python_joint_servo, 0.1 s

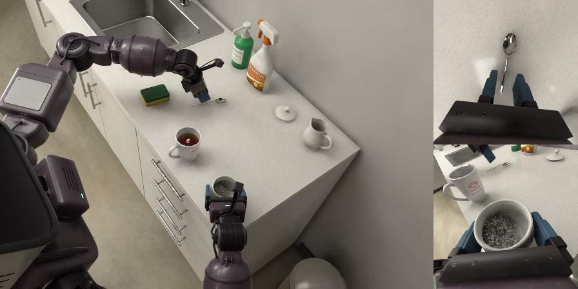R joints 63 52 0 127 -108 61 -2, 698 -146 68, 52 78 -35, 83 -56 0, 88. L joints 132 71 -86 86 -88 67 24, 879 221 58, 38 -13 -91, -36 -93 -1, 32. Torso joints 66. Camera 295 -503 1015, 41 43 -80, 80 -59 9
right.servo_j([1.093, 0.913, 0.000, 2.225, -1.887, 1.072, -0.035])
right.gripper.move(0.088)
left.servo_j([2.310, 1.245, -1.500, 1.493, -1.543, 1.164, 0.422])
left.gripper.move(0.032)
torso.move(0.066)

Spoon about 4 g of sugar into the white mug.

right.servo_j([1.060, 0.901, -0.007, 2.224, -1.899, 1.049, -0.061])
right.gripper.move(0.078)
left.servo_j([2.334, 1.246, -1.485, 1.481, -1.526, 1.200, 0.411])
left.gripper.move(0.072)
